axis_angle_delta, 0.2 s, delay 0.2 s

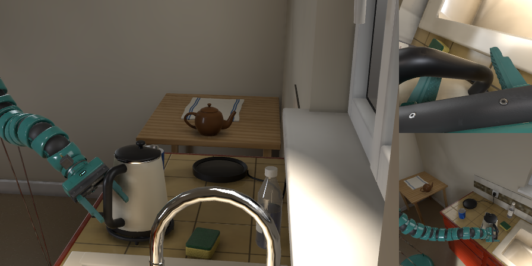R 692 -687 118, 74 -40 -54, -65 -60 -47, 66. Camera 1048 -1924 736, -11 94 -32, 99 12 0

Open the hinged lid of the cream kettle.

position: -3.6 1.8 1.5; rotation: 0.37 -0.91 0.21 1.0
